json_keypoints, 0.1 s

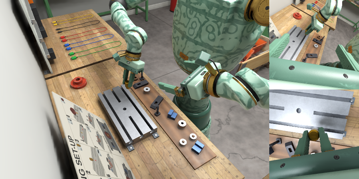R 433 -36 127, 31 11 -94, 35 -94 0, 23. L 381 213 327, 14 -91 -38, -96 -22 16, 110. Base. Camera 694 545 688, -33 -65 -69, -88 48 -3
{"right": {"points": [395.5, -49.9, 239.9, 425.3, -16.2, 126.6, 440.1, -56.4, 126.6]}, "left": {"points": [363.2, 323.1, 372.9, 318.0, 199.1, 338.0, 443.0, 227.8, 316.6]}, "base": [0.0, 0.0, 0.000]}

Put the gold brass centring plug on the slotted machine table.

{"right": {"points": [432.0, -12.9, 232.1, 463.6, 14.1, 119.1, 472.7, -3.7, 119.2]}, "left": {"points": [363.1, 323.1, 372.9, 317.9, 199.1, 338.0, 442.9, 227.7, 316.7]}, "base": [-0.1, 0.1, 0.000]}
